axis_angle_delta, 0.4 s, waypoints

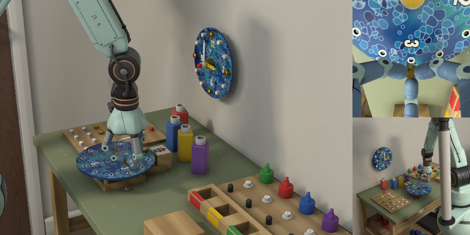R 354 -142 89, 1 0 -100, 87 -48 1, 10, tips 0 -14 133, 11 6 133, -10 6 133. Base. Camera -145 -1325 779, 43 81 -41, 88 -47 1

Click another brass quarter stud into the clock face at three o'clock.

position: 0.1 -0.1 -1.7; rotation: 0.51 0.49 0.70 0.7; gripper: 0.0; thumb: 0.0 1.7 -1.3; index: -2.1 -1.3 -2.2; middle: 2.2 -1.2 -2.1
base: 0.0 0.0 0.0
